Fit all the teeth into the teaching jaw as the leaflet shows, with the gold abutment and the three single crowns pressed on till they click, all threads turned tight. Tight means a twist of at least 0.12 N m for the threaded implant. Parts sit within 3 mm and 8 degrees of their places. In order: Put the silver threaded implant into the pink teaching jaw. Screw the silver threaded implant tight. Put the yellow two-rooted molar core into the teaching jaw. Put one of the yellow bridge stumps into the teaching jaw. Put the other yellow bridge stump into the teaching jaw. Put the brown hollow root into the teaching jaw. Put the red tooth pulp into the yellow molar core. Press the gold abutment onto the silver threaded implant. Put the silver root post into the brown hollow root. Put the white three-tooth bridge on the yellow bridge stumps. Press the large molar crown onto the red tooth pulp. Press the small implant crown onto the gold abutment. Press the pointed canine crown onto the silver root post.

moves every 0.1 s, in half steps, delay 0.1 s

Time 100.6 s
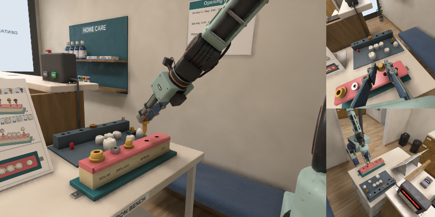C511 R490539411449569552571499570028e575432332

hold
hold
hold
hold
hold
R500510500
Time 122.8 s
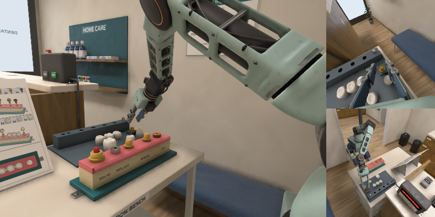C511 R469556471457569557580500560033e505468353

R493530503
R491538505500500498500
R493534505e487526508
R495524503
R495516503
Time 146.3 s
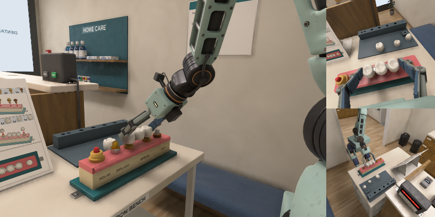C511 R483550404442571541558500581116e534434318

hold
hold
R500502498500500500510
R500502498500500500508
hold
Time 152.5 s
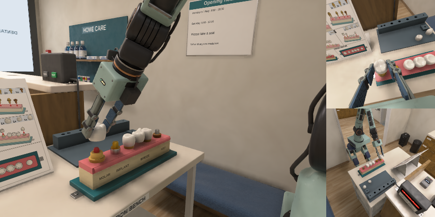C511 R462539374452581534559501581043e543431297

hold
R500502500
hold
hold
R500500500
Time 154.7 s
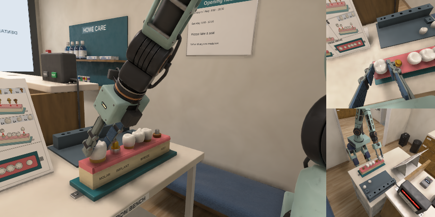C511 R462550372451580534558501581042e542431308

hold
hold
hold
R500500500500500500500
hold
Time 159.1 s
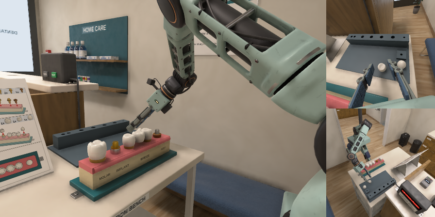C511 R474557448434573517525500597049e512466359

R490536500502500502500
R488546502
R491542503
R492530501
R494520501
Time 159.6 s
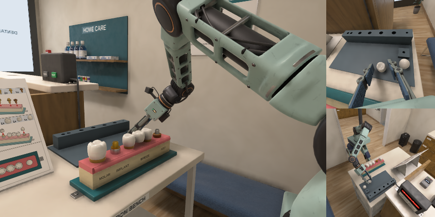C511 R471567448433572517524500597049e510471362

hold
hold
R500500498500500500460
R500500500500500500460
R500500500500500500460
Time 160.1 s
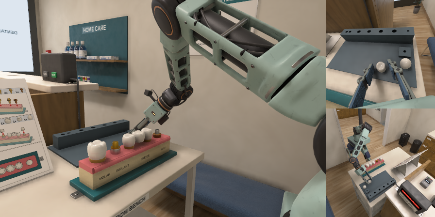C511 R471568448433572517525500597044e510471362

R500502500500500500461
hold
hold
hold
hold
R499478496500498500500e498492489
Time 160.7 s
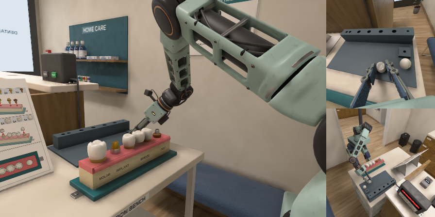C511 R471568448433572518525499597031e510471362

R498452488498496500500e501478480
R500432464498490500500e507458467
R500426439500486500500
R499434417500482500500
R499446405498480498500
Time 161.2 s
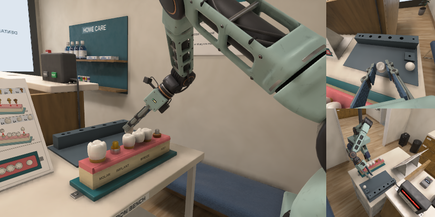C511 R470553439432572513517499598031e512463355

R500454399498478500500
R500462397498478500500e521450443
R501468393498478500500e524454439
R499472391498478500500
R500474389498478500500
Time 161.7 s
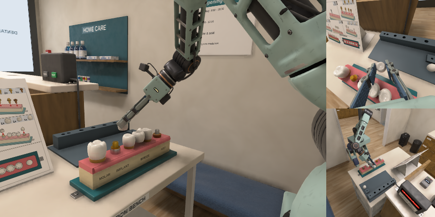C511 R471543411431572500499499600031e518448338

R501478391498480498500
R501490405498484498500
R500500425498488500500
R501510458498492500500
R501516482
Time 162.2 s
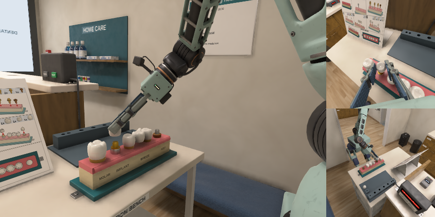C511 R471539387432572490485500599031e529437325

hold
R500504500
R500500500
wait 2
R502510498
R504520499e483508505
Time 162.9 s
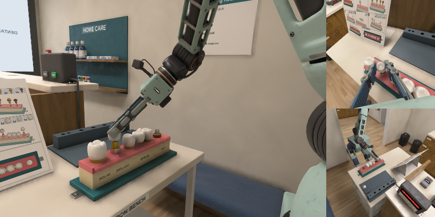C511 R471541386432573489484500599031e529437325

R504526499
R502524498
R502520500
R500514500
R500512498
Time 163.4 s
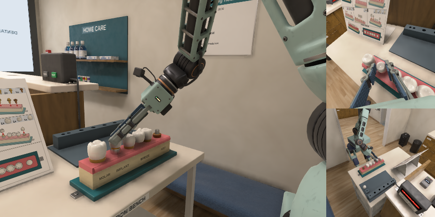C511 R472547386432572489484500599031e525440327

R500516498
hold
hold
R500506498
R500500498
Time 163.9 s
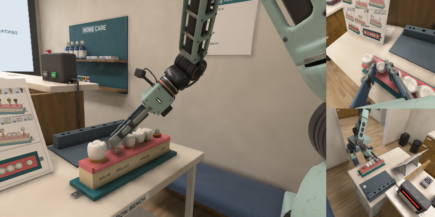C511 R472547386431571489484500599031e525440327

R500498498
hold
hold
R500498498500500500510
R500500498500500500508
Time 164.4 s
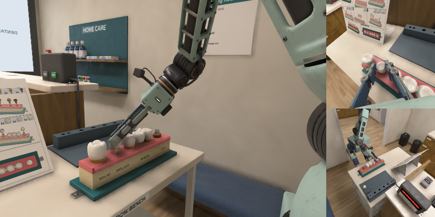C511 R472547386432572489484500599032e525439327

hold
hold
hold
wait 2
R500482502
R499464506500504500500
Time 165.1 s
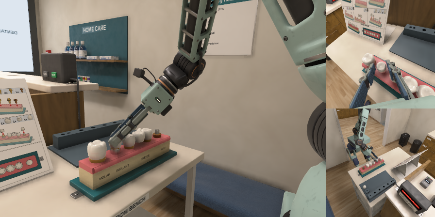C511 R472547385432572489484500599040e525439327

R502462527500510500500
R506472554500518500500
R508488578500528500500
R510500589500534502500e473518520
R508508588500534502500
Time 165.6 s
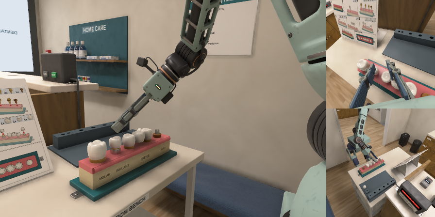C511 R473540398431572500500500600040e526439327

R509514586500536502508
R511514583502536500500
R512514579502536500500
R508516578502536500500
R508518576502536500500
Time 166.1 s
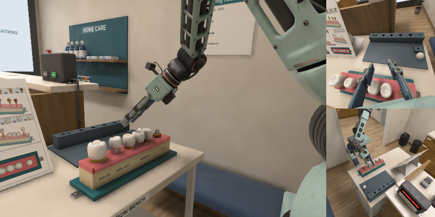C511 R475542419433572520529501596048e521443332

R510518579502538500500e470526513
R510518577502536502500e467528515
R508518578504536503500e467532517
R509522580504536501500
R509524586502536500500
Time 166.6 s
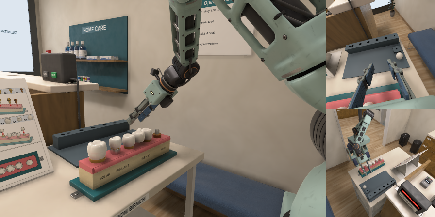C511 R477547440442571541559501581048e513451337

R507528586502534500500
R506530576502530500500
R503530557502524500500
R501524535502514500500
R497518516502506500500e483520505
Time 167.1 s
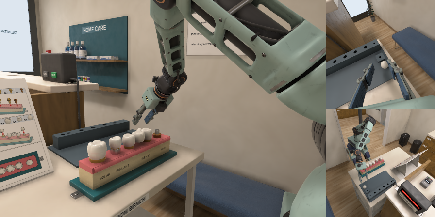C511 R479555462457571556580501560048e505463347

R497508504
hold
hold
hold
R500500500
hold
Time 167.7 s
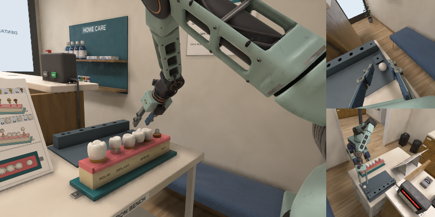C511 R479557463457570557580501560048e504464347

hold
R497518506500502498500
R494536511
R492546513
R492542511
R494532509502500500500
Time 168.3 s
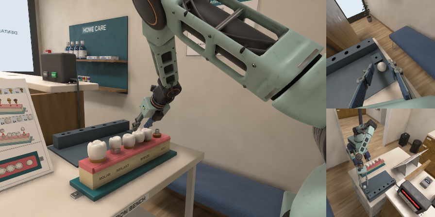C511 R477565465458570557581500559048e502469349

R495518505
R498508502
hold
hold
R500500500500500500460
R500500500500500500460
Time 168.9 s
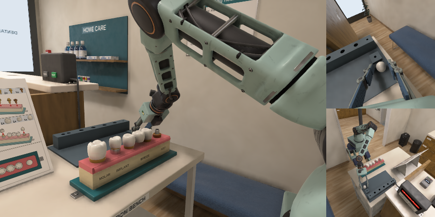C511 R476568466458570558581500559048e501472351

R500500500500500500460
R500500500500500500465
hold
hold
hold
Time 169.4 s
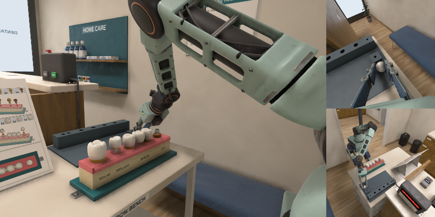C511 R476568466458570558581500559029e501472351

hold
R506480491
R509460479500496500500
R521444457500492500500e518450464
R532444436498490500500
R539444421498488500500
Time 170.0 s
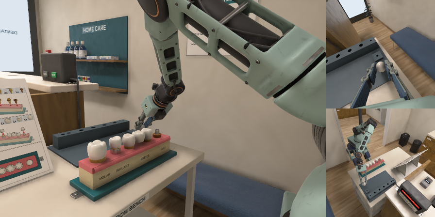C511 R480559459456570557579499562029e503466347

R541448417498486500500
R540452415498486500500
R540454413498486500500e557436446
R542458414498486500500e563440445
R542462414498486500500e575440447
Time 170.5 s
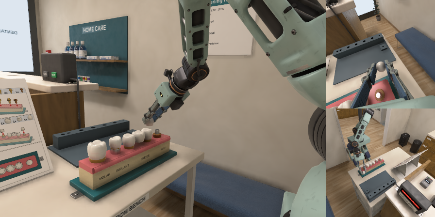C511 R491546437449569551571500570029e516447332

R539474423498488500500
R530490440498490500500
R516506466
R506514487
R500510498
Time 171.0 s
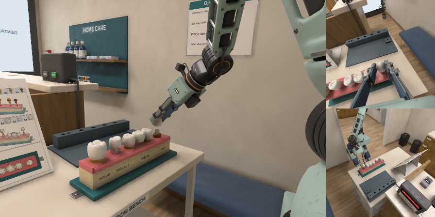C511 R499542421446570547565500576029e531436323

hold
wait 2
R500500500
hold
hold
R500512502
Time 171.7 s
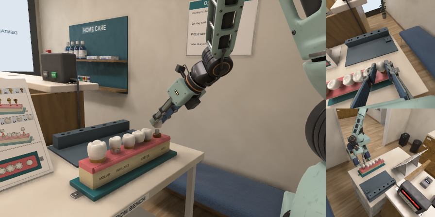C511 R499543421446570547565500576029e531436323

R500524502
R500528502
R502526500
R500520498
R500514500
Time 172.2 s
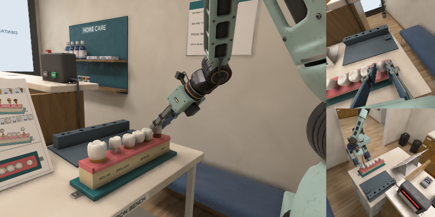C511 R499549422445569547565500576029e525439327

R500512498
R500516500
hold
hold
R500508498
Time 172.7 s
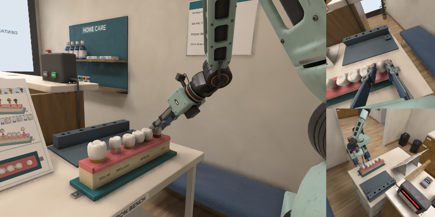C511 R499549422445568547565500576029e524440327

R500502498
hold
hold
R502502500498500498510
R502502500498500498506
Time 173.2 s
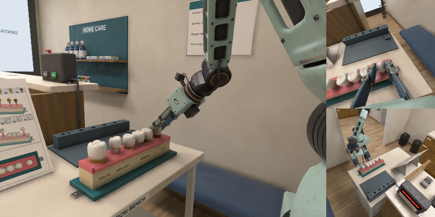C511 R499549422445569547565500576030e525440327

R500500500
hold
hold
hold
R500480500
R500456498e536478475
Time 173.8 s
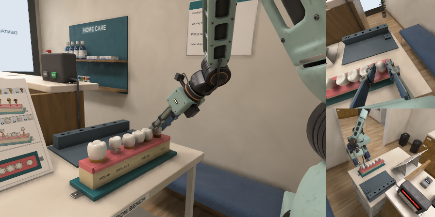C511 R499549421446570546565500576036e526439326

R509432491e569464460
R517424484500500500540e603458454
R521434481
R524452479
R524464477
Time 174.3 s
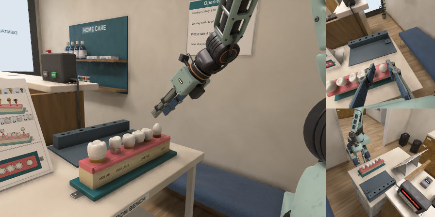C511 R502534419446570547565500576046e546431317

R524466479e652496498
R521466483500498502500
R516474488
R507488491
R502498498500500500500
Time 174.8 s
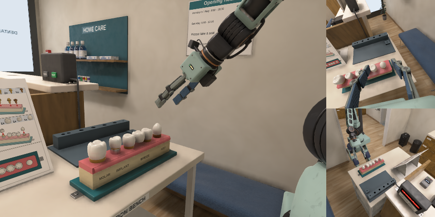C511 R508524413446570546565500576076e578429313

hold
hold
hold
hold
hold
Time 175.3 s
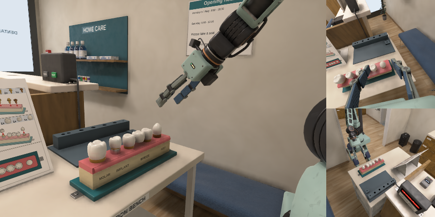C511 R508524413446570546565500576076e578429313

hold
hold
hold
hold
hold
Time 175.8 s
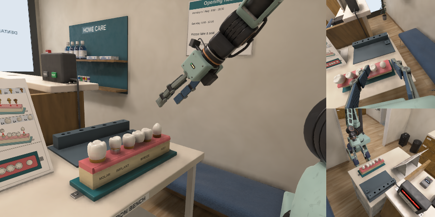C511 R508524413446570546565500576076e578429313

done
